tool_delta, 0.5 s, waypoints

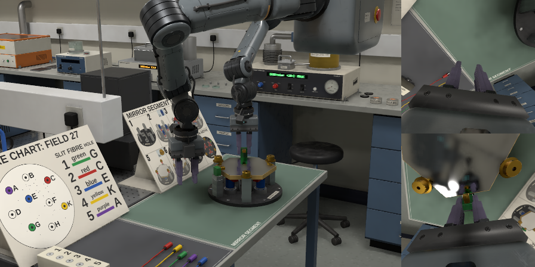R 140 577 1800, 0 100 0, -100 0 4, 23. L -50 552 1459, 0 100 0, 97 0 23, 33. Base. Camera 695, -1 27 96, 100 2 0

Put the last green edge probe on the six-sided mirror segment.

R500500514500500502477 L500500500 B500500500
